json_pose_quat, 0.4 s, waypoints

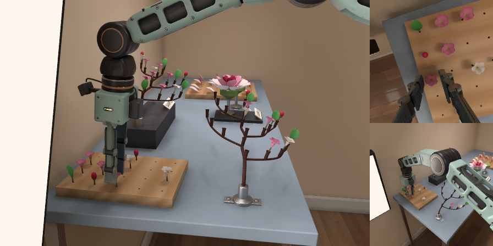R 724 -74 66, 9 -1 -100, -3 -100 1, 35. Base. Camera 472 582 401, 14 -94 -31, -99 -15 1
{"arm": {"position": [0.724, -0.074, 0.066], "rotation": [0.006, 0.999, -0.013, 0.047], "gripper": 0.035}, "base": [0.000, 0.000, 0.000]}

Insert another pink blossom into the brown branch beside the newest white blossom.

{"arm": {"position": [0.724, -0.074, 0.058], "rotation": [0.006, 0.999, -0.013, 0.048]}}
